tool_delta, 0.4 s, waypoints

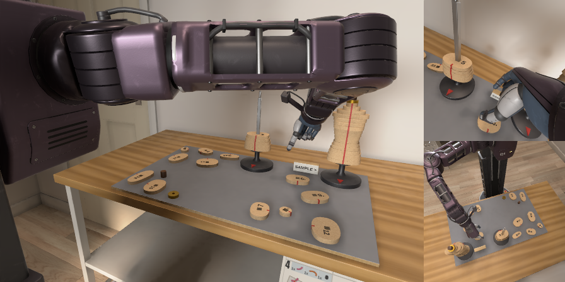R 230 239 711, -33 93 17, 46 0 89, 34, tips 12 6 105, 13 71 105, 5 36 62, -9 34 55, -18 33 50. Base. Camera 360, 0 31 95, 100 1 0

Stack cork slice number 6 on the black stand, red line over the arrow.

R440475518505500488503t500498500i500503500m500500501r500500501l500500501 B500500500
